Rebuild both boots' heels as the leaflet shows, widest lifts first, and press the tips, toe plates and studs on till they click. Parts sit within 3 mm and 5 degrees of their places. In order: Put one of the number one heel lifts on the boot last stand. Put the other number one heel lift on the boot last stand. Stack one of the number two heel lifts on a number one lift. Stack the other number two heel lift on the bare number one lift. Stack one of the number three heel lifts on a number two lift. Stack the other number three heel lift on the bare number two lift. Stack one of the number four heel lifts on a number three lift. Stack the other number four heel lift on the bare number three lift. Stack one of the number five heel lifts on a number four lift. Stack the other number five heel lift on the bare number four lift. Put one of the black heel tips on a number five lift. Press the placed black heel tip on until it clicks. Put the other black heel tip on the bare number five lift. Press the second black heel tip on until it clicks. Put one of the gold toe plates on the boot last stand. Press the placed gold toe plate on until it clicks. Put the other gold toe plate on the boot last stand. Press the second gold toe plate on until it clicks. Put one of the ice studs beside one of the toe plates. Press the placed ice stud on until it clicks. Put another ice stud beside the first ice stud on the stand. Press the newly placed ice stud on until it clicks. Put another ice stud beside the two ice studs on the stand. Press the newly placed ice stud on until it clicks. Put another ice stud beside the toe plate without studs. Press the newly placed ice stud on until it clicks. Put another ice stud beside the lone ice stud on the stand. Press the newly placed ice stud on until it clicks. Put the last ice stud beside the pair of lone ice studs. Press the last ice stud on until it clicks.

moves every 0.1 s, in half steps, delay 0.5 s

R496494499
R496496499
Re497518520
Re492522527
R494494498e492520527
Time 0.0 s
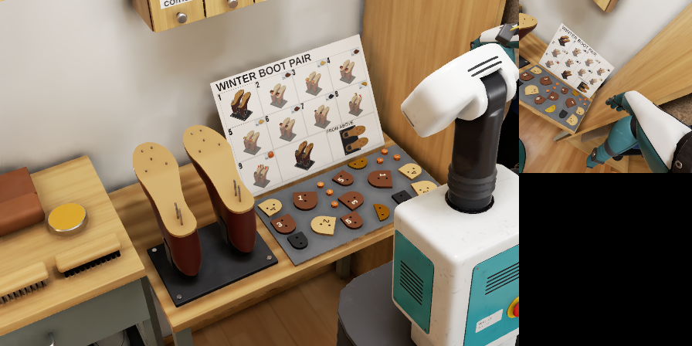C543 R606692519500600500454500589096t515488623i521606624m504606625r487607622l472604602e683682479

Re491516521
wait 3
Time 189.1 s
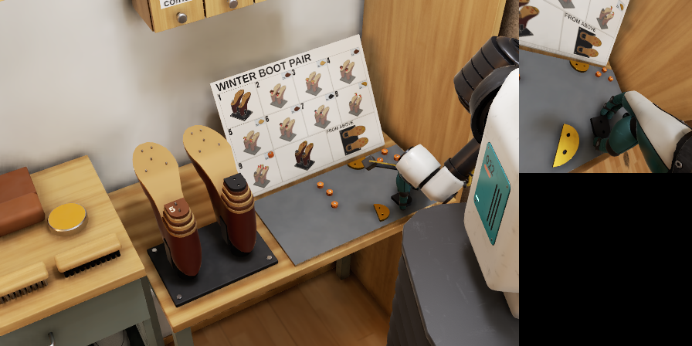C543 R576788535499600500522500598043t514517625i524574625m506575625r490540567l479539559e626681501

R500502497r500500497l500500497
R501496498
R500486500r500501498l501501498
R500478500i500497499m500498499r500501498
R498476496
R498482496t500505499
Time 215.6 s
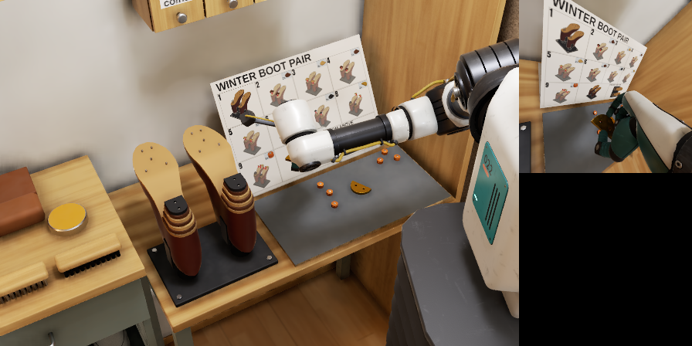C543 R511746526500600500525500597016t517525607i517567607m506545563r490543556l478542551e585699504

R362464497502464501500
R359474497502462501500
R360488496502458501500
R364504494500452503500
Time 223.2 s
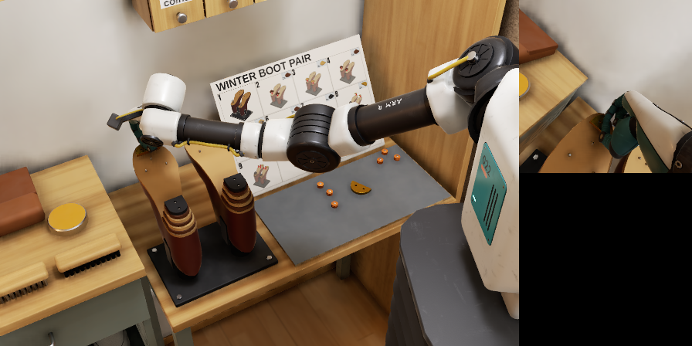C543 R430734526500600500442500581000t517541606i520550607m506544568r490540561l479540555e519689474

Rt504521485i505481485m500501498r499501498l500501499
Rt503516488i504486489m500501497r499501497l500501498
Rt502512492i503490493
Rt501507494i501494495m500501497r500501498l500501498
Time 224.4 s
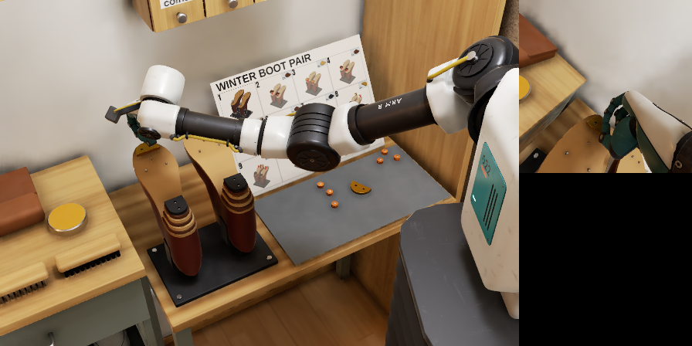C543 R430730525500600500442500581000t517540605i520552606m507545562r490542556l478541551e519689474

R523484487500478500500t499486501i498513500
R537478479500458500500r500500501
R549476470500442500500t500496500
R559476465500430500500
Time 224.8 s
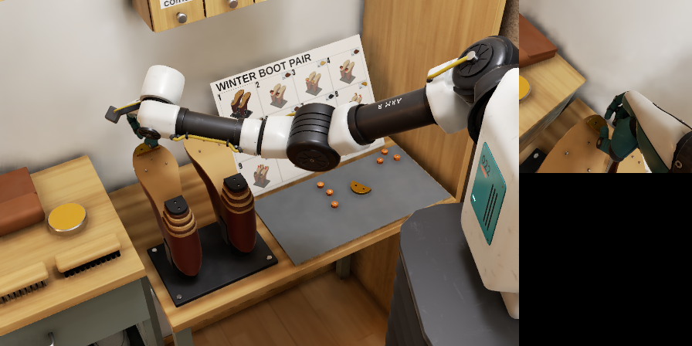C543 R430730525500600500442500581006t517532606i519562608m507543572r490540565l479539559e519689474

R563480463500424500500
R561482465498420499500t500501500i500499500
R560486466498422499500
R559488468498422499500
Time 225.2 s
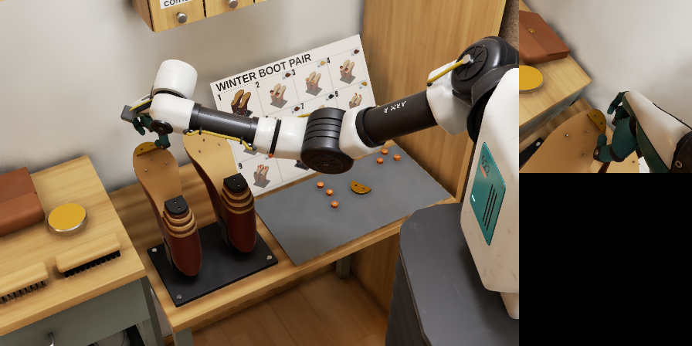C543 R435727523500600501427500568026t516518607i517576608m507543574r490540566l479539560e526694478

R559492471497424500500
R558494472497424500500
R558496475497424500500
R556498478498426499500
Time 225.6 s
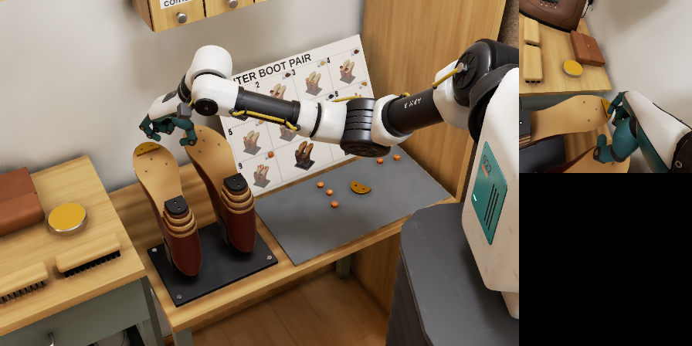C543 R447724516500600501403500522026t516518606i517576608m507543574r490540566l479539560e544699492

R556502481498428499500
R555504482498428499500
R557508484498428499500
R560510486498426499500
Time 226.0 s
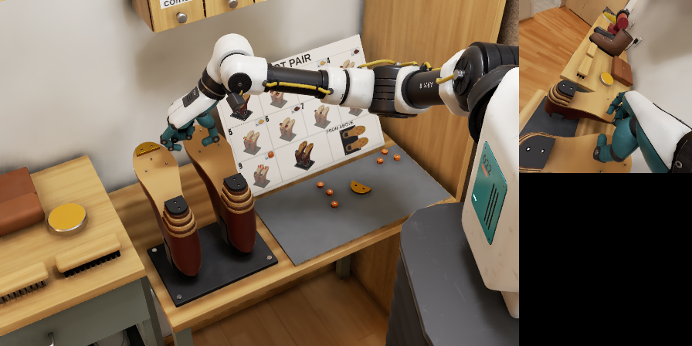C543 R458724511500600501404500471025t516519606i517575608m507543574r490540566l479539560e558690508

R563516489498422499500
R569522491498418499500
R575528493498416499500
R581538501498414499500
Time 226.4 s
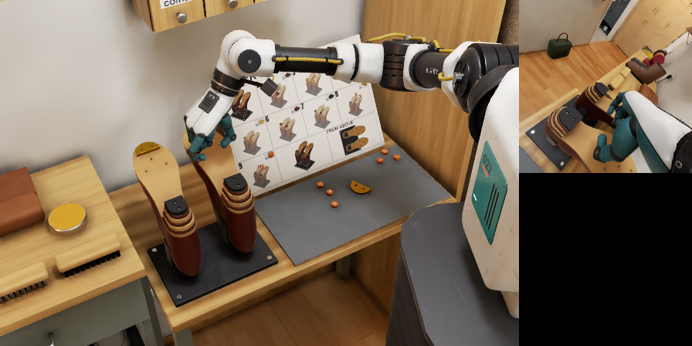C543 R471725506500600501435501424025t516519606i517575608m507543574r490540566l479539560e564679517

R588548509498416499500
R595562519500422497500
R597574529501434498500
R597582542501454498500
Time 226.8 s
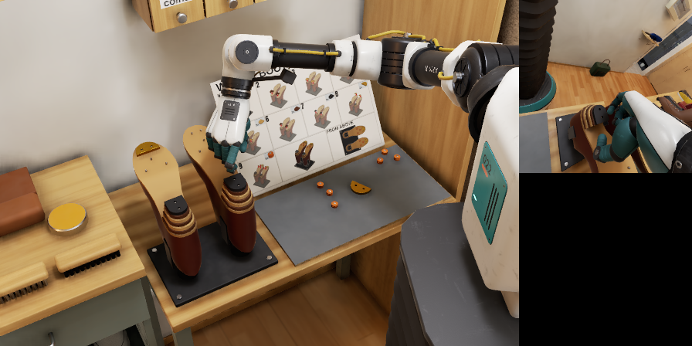C543 R483729505499600501478501402025t516519606i517575608m507543574r490540566l479539560e563679517

R594586549500474497500
R590586557500500497500
R587586561500522500500
R584582567502546501500
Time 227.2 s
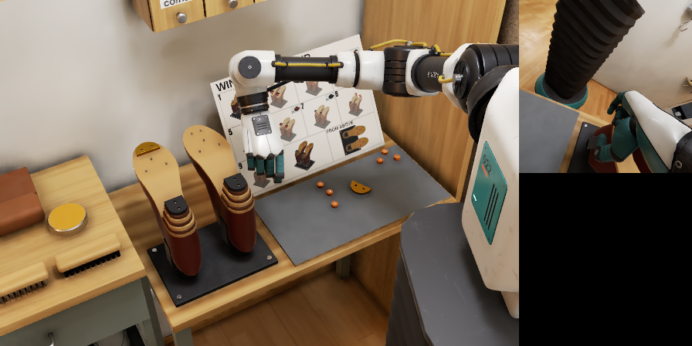C543 R500740507499600500533500406025t516519606i517575608m507543574r490540566l479539560e565683515

R580580569500566500500
R574570567500580500500
R569560561500588500500
R564548554503590500500
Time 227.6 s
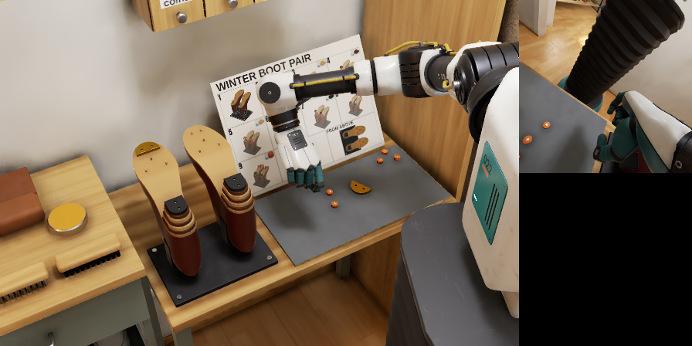C543 R518758518500600500545499411025t516519606i517575608m507543574r490540566l479539560e573684516

R558538546503590500500
R552530541502590501500
R548524536500586500500
R538516526500572500500
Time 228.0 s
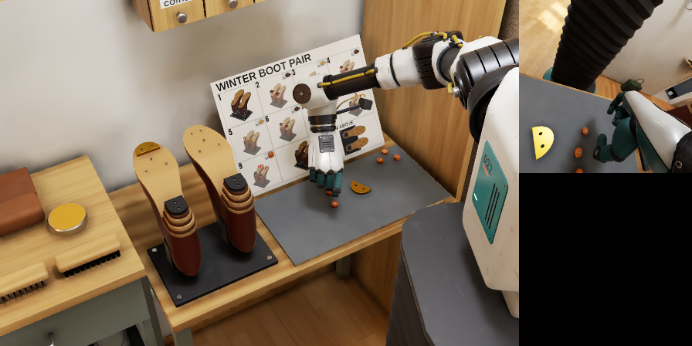C543 R534774532500600499499499400025t516519606i517575608m507543574r490540566l479539560e581680518

R529512515500554500500
R515510507502532501500
R504514501502514501500
R500510497500504500500
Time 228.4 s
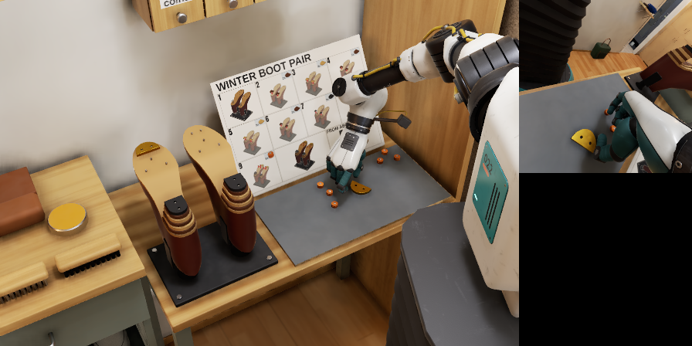C543 R546783542500600500440500420025t516519606i517575608m507543574r490540566l479539560e588676520

R499506494
hold
R498496496
hold
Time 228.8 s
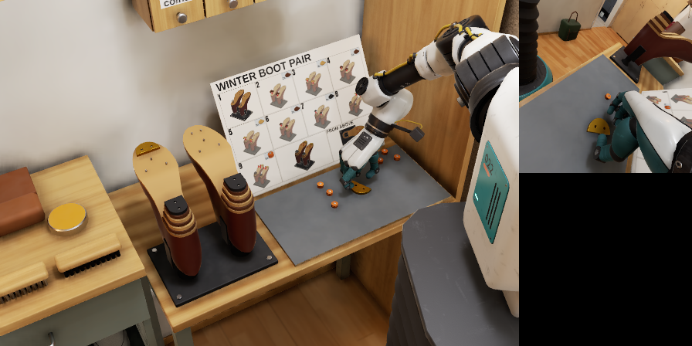C543 R551786546500600500417500444025t516519606i517575608m507543574r490540566l479539560e593675520

hold
hold
hold
hold
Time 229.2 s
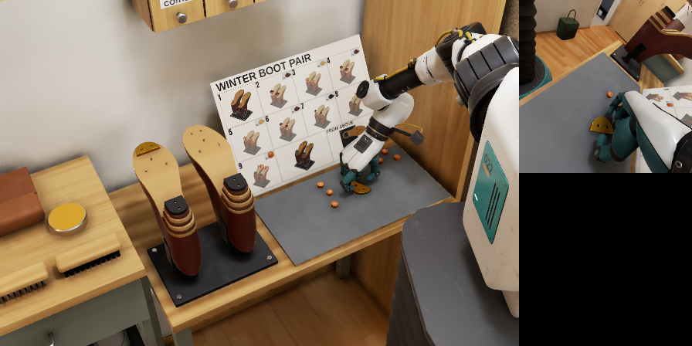C543 R551788546500600500417500445025t516519606i517575608m507543574r490540566l479539560e593677519

R495494496
R494494495
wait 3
R500502497
R500510497
R501516496
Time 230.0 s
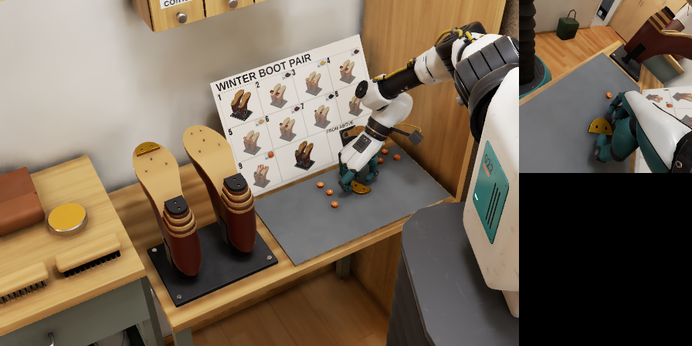C543 R550788545500600500417500444025t516519606i517575608m507543574r490540566l479539560e593677519

R500516497t500504500i500496500
R499512494t500502500i500497499r500500499l500500499
R498506496t500503500i500497500r500499500l500499500
Rt500501499i500497499m500500499r500500499l500500499
R500500497t500505499i501495499m500500497r500500497l500500498
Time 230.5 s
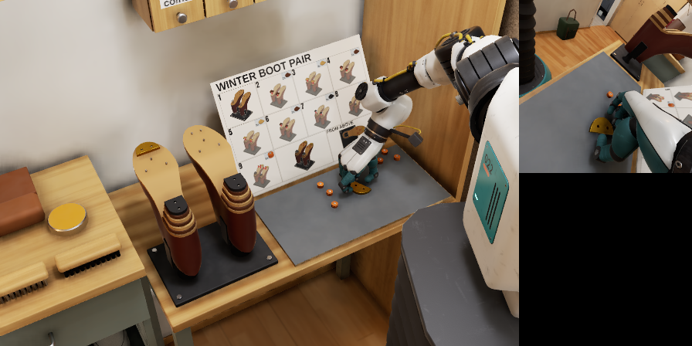C543 R550790545500600500417500445025t516519606i517575608m507543574r490540566l479539560e593679518

Rt500507498i501492497l501500497
Rt501508498i501492498m500500497r500500497l501501497
Rt501507499m500500497r500500497
R499496494t501507499m500500497l501501498
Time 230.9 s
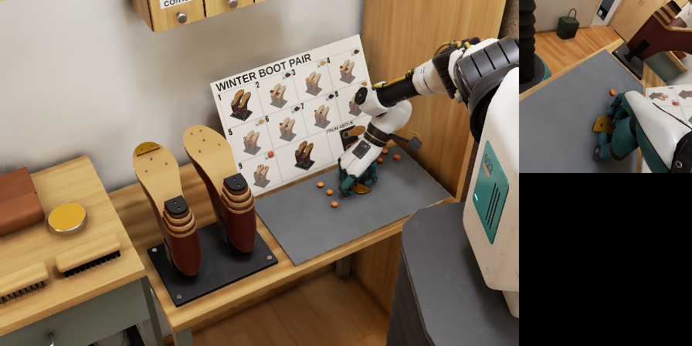C543 R550792545500600500417500444021t516521606i517572607m507543574r490540566l479539559e591683516

R498492496t501508499i501493499m500500497r500500497l500500498
R498486496t501508498i501492498m500500497l500500498
R498480496t500507498i501493498m500500497r500501497l500500498
R500474497t500504499i501496499m500500497l500501498
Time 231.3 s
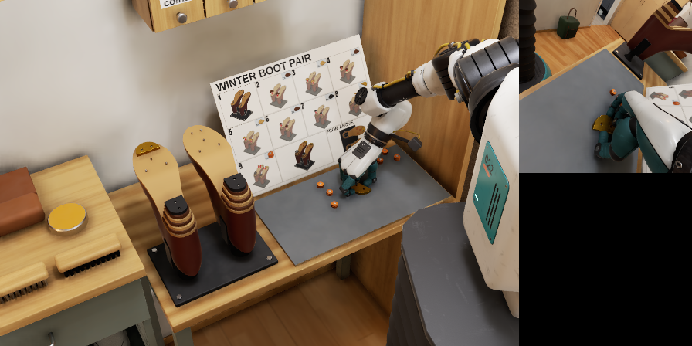C543 R550793546500600500417500444017t516524605i517568606m507543571r490540562l479539556e591684515

R498476496t499503499m500500497l500501498
R499484494m500501498r499501499
R498490496r499501499
Rr500502499
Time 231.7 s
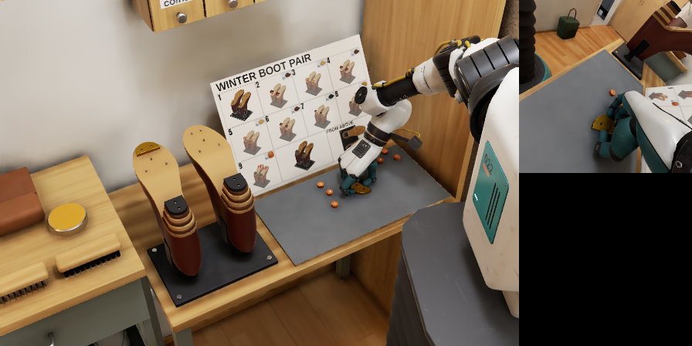C543 R550792545500600500417500444016t517525606i517568607m507544567r490540559l479540554e592683516

Rt500504498i500495498
Rt500505498i500494498r500501499l500501499
Rt500506497i501493497m500501499
R490492497t500507497i501492497
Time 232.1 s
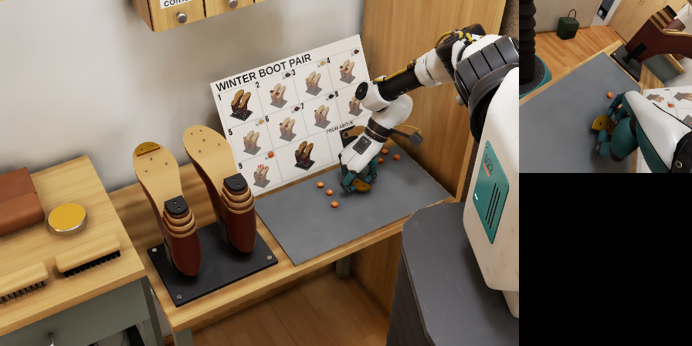C543 R550789545500600500417500445016t517525607i518568608m507544564r490541557l478541552e593678518

R472486493500502500500t500508497
R439482490500506500500
R406480486500510500500
R380476486503516500500t500505498i501494498
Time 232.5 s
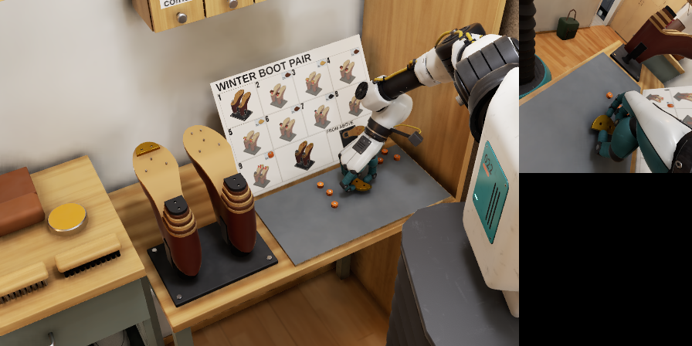C543 R550789545500600500417500444016t517525607i517568608m507545563r490543556l478542551e593678518

R372474487503522500500t500504498i501495498
R378470492502528501500t500505498i501494498
R391468495500530500500i501493497
R410468497500532500500t500507497
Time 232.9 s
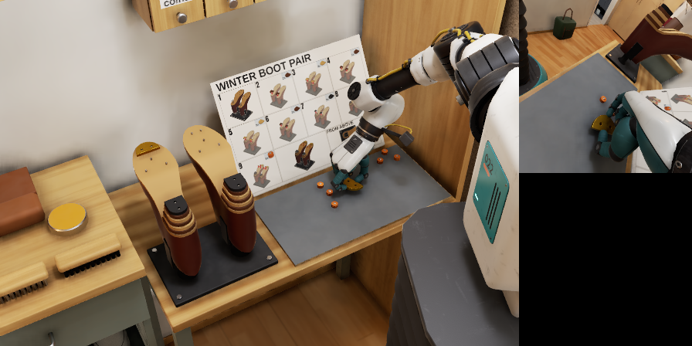C543 R542787544500600499415500447016t517525607i517568608m507545563r490543556l478542551e592677519

R424468499500532500500t500508497i502491496
R438466501502532501500
R446466500502530501500t500509497i502490496
R453466501502530501500t499508497i501491497
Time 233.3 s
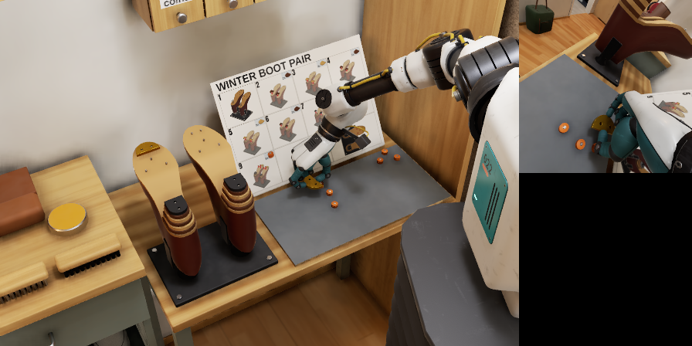C543 R518782543500600500408500461016t517525607i517568608m507545563r490543556l478542551e587680518

R459466500500530500500
R465464503500532500500t500509496i502490496
R468462502500532500500i502490496
R469460503502532501500
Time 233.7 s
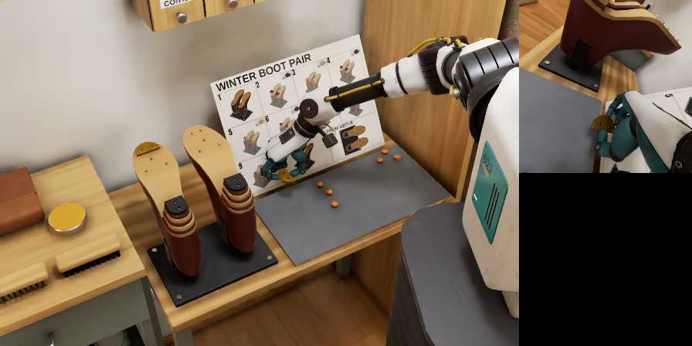C543 R503776543500600500402500481016t517525607i518568608m507545563r490543556l478542551e584682517

R472460503502532501500
R473456504500534500500
R473452504500536500500
R472444506500540500500
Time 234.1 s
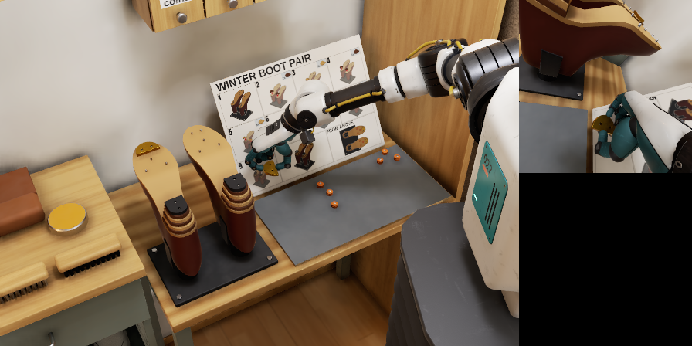C543 R495770544500600500400500502016t517525607i517567608m507545563r490543556l478542551e584683516

R473438504500544500500
R469426503500552500500
R465414503500560500500
R460406502500564500500
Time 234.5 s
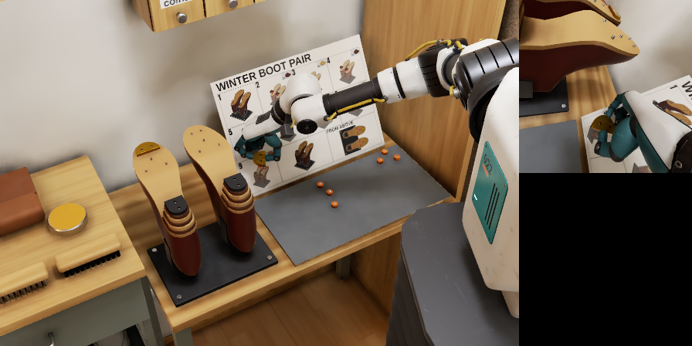C543 R489762545500600500403500524016t517525607i518567608m507545563r490543556l478542551e584683516

R456404498500564500500
R451410491500560500500
R444416484501554498500
R436426477501550498500
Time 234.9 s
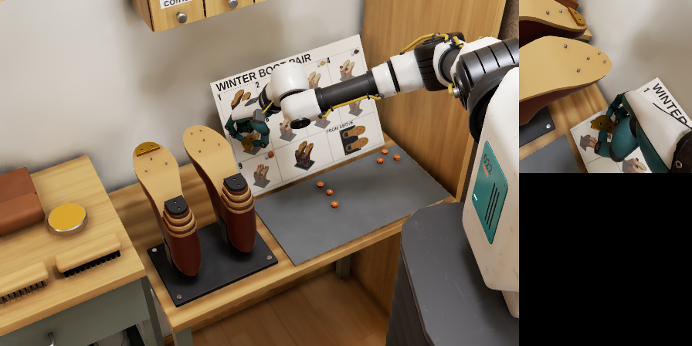C543 R484750547500600500416500554016t517525607i517567608m507545563r490543556l478542551e582681518

R427446470500544500500
R425476466498536499500
R435512466500524497500
R454540474501512498500
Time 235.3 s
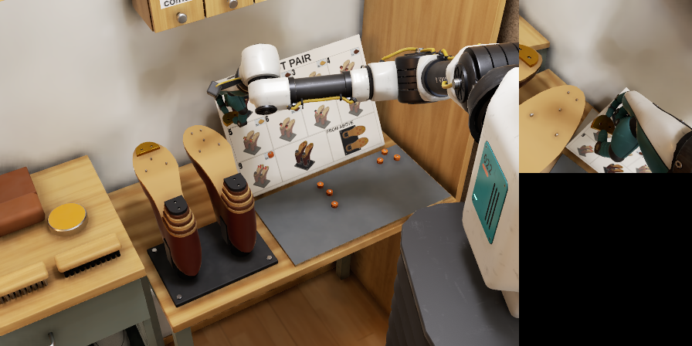C543 R474731547499600500446500584016t517526607i517567608m507545563r490543556l478542551e571686514

R478552485
R495546493
R501526498500500500500t499508497i502491496
Rt498505498i501493497
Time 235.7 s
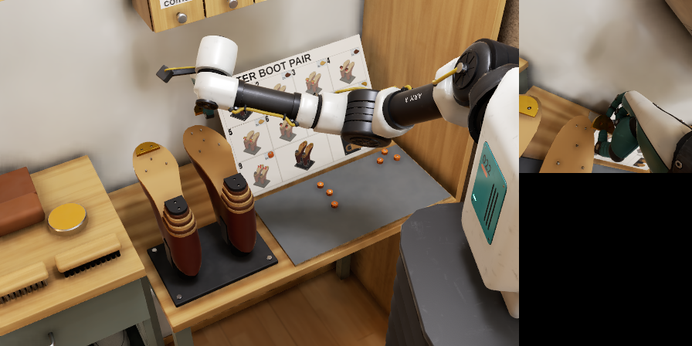C543 R459724541500600500474500597016t517526607i517567608m507545563r490543556l478542551e540696492

R500498497t498503499i500495498
Rm500499501
R502496497r500500501l501499501
Rt500504498
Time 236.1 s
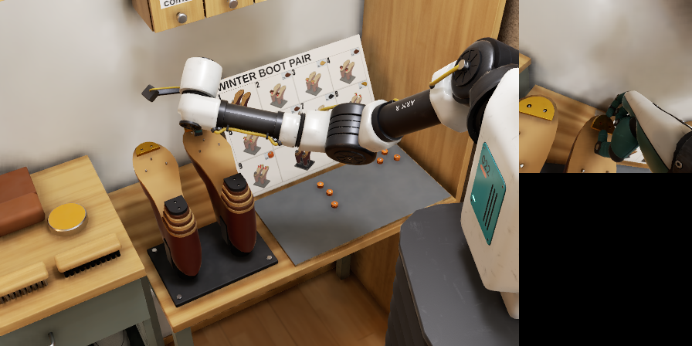C543 R456733539500600500476500597016t517526607i517567608m507545563r490543556l478542551e537698487

hold
hold
hold
hold
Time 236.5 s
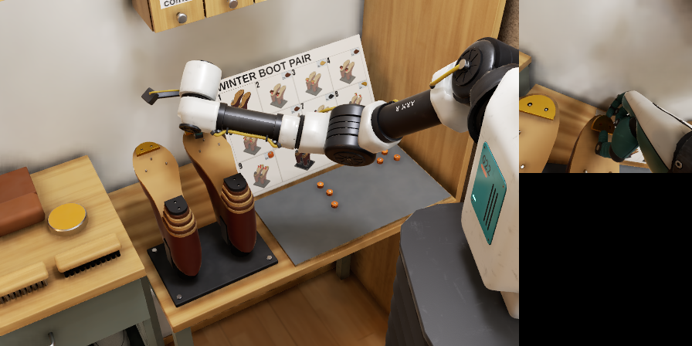C543 R456734539500600500476500597016t516525607i517567608m507545563r490543556l478542551e537698486

hold
R504498498
R506500499
R506502499
R504502498
R502506497
R502506497
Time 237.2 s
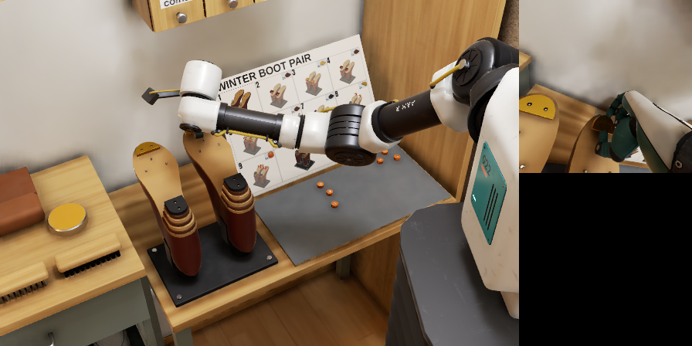C543 R456733539500600500476500597016t516525607i517567608m507544564r490543557l479541552e537698486

hold
hold
hold
hold
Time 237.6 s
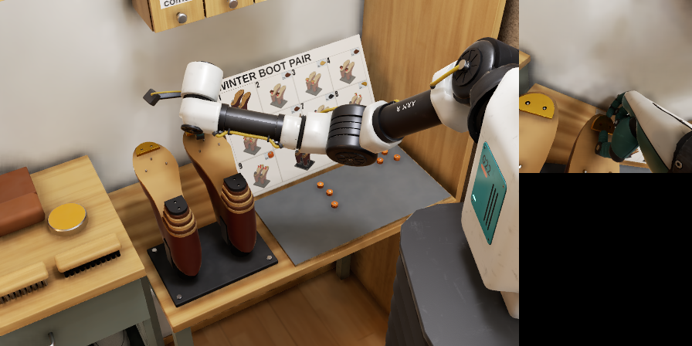C543 R456735539500600500476500597016t516525607i517567608m507544564r490543557l479541552e537699486

hold
R506500499
hold
hold
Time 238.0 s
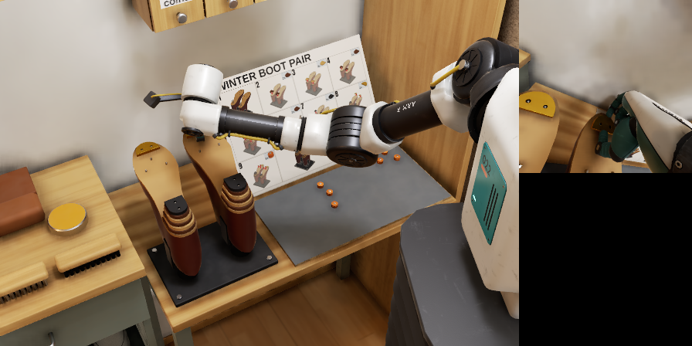C543 R456736539500600500476500597015t516525607i517567608m507544564r490543557l479541552e538699486

Ri501495498
Rt500501500i501498499
Rt500499500i500501500
Rt499497500i499503500
R504498498i499503500
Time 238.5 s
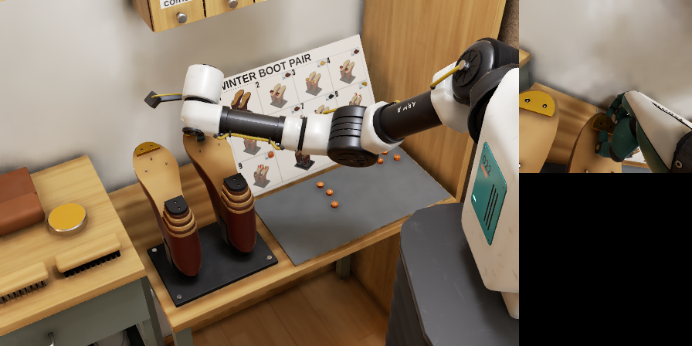C543 R457736539500600500476500597016t517525606i517568608m507544564r490543557l479541552e538699486

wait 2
R502488497
R502482497
R501480496t501500500i500501500m500500502r500499502l500499501
R502486494m500499506l500499504
Rm500499507r500497504l500499503
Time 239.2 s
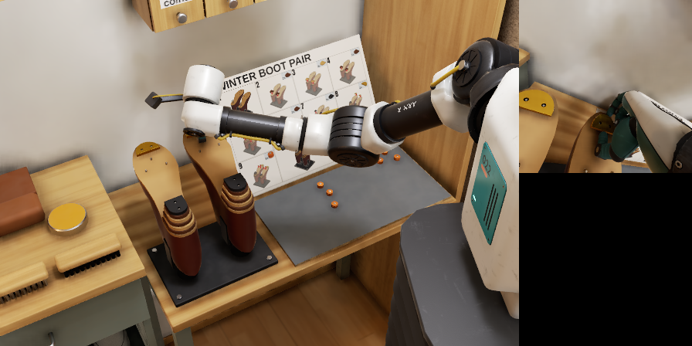C543 R457736540500600500476500597019t516523606i517570607m507544564r490543557l479541552e538699486

Rm500499507r500497504
Rt501504500i501496500m500500506r500499507l501499505
Rt501505500i501495500
hold
